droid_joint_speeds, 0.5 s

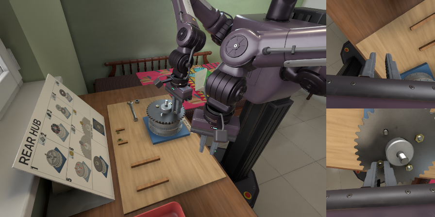R joints 129 14 -120 116 -56 26 -3, 388 -23 131, 0 0 -100, 22 -98 0, 13. L joints 142 47 -133 125 -70 26 33, 399 217 168, 0 0 -100, 80 -60 0, 19. Torso joints 665. Base. Camera 633 459 552, -28 -74 -61, -94 34 2

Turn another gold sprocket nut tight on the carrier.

[-0.08, 0.01, 0.07, -0.03, -0.09, -0.03, 0.56, 0.94, 0.00, 0.00, 0.00, 0.00, 0.00, 0.00, 0.00, 0.83, 0.000, 0.000, 0.000, 0.000]
